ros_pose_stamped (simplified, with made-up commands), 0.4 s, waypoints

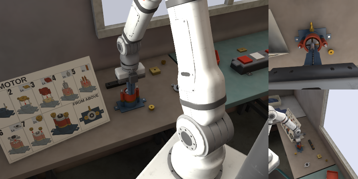R 425 -125 94, 0 0 -100, -48 -88 0, 2. Camera -44 389 698, 50 -57 -65, -77 -64 -3
pose: {position: {x: 0.4252, y: -0.1253, z: 0.0939}, orientation: {x: 0.969, y: -0.245, z: 0.001, w: 0.000}}
gripper: {position: 0.0017}

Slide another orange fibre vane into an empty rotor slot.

pose: {position: {x: 0.4252, y: -0.1254, z: 0.0949}, orientation: {x: 0.968, y: -0.250, z: -0.001, w: 0.000}}
gripper: {position: 0.0137}
